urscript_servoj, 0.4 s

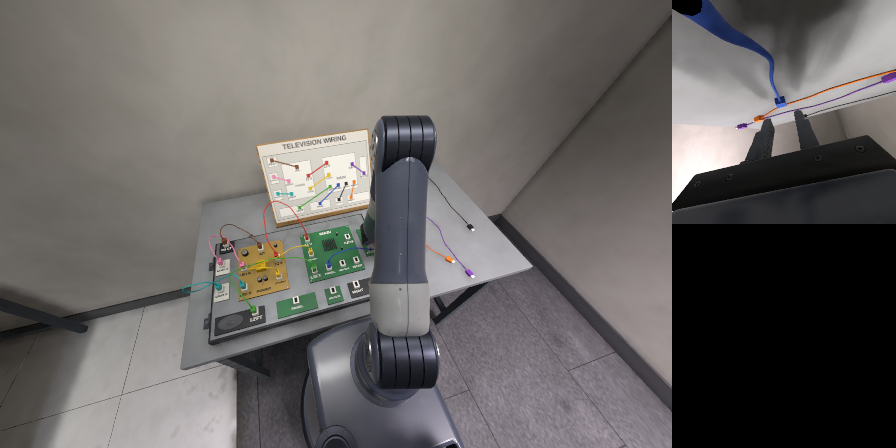R joints 14 52 113 -93 53 -19, 379 -262 46, 0 -82 -57, 100 1 -1, 32. Torso joints 502. Base. Head -15 51. Camera 15 133 722, 61 -16 -78, -26 -97 0
servoj([0.2463, 0.9024, 1.9703, -1.6231, 0.9177, -0.3355])
rq_move(181)
set_torso([0.502])
set_base([0.000, 0.000, 0.0000])
set_head([-0.2622, 0.8887])

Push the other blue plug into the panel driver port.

servoj([0.2891, 1.0042, 1.8899, -1.6180, 0.9260, -0.3058])
set_head([-0.2609, 0.8885])
